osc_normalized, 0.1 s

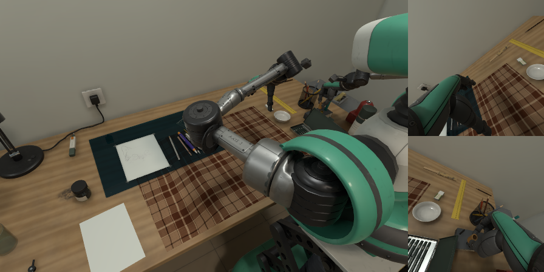R 469 -417 109, 1 11 -99, 94 -34 -3, 3, tips 15 34 124, 16 60 125, 6 44 64, -10 41 57, -22 41 52. L 495 -43 227, 0 0 -100, -100 0 0, 96, tips 15 12 123, 21 -106 124, 4 -106 125, -13 -107 122, -28 -104 102. Base. Camera -58 508 738, 64 -35 -68, -47 -88 1

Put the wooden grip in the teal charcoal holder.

[0.024, -0.090, 0.099, 0.019, 0.054, -0.001, 1.00, 0.000, 0.000, 0.000, 0.000, 0.000, 0.000, 0.000, 0.007, -0.003, -0.006, 0.004, -0.004, 0.000, 0.000, 0.000, 0.000, 0.000, 0.000, 0.000, 0.000, 0.000, -1.00, 0.000, 0.000, 0.000, 0.000, 0.000, 0.000, 0.000, 0.000, 0.000, 0.000, 0.000, 0.000, 0.000, 0.000, 0.000, 0.000, 0.000, 0.000]
